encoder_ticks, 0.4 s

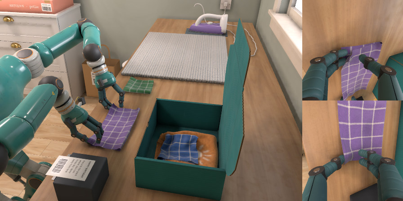R joints 130 53 -73 123 77 -85 98, 486 2 787, 39 17 -91, 92 2 40, 27, tips 0 -23 146, 12 21 147, -12 22 147. L joints 121 98 -74 136 -95 69 69, 491 226 785, 40 -15 -90, 92 2 40, 26, tips 0 23 146, 12 -19 146, -12 -21 147. Torso joints 231. Base. Camera 848 -644 1382, -20 83 -53, 97 23 0
3522,2646,1214,3451,2922,1086,3165,27,0,-23,146,12,21,147,-12,22,147,3427,3167,1211,3592,970,2833,2832,26,0,23,146,12,-19,146,-12,-21,147,231,0,0,2048

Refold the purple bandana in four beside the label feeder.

3523,2645,1215,3455,2923,1084,3170,25,0,-21,145,12,20,147,-12,20,147,3427,3169,1212,3597,970,2833,2835,25,0,22,146,12,-21,147,-12,-20,147,231,0,0,2048
